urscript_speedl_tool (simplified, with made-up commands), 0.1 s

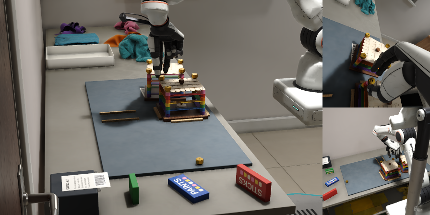R -4 554 1831, 0 100 -1, 27 1 96, 38, tips 21 37 176, 33 96 178, 9 96 178, -14 57 94, -31 55 85. Base. Camera 711, 0 36 93, 100 0 0

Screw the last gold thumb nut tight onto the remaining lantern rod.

speedl(in_tool([-0.036, -0.078, -0.034, -0.02, 0.01, -0.67]), a=5)
rq_move(184)
set_thumb([0.000, 0.000, 0.000])
set_index([0.000, 0.000, 0.000])
set_middle([0.000, 0.000, 0.000])
set_ring([0.000, 0.000, 0.000])
set_little([0.000, 0.000, 0.000])
set_base([0.000, 0.000, 0.00])
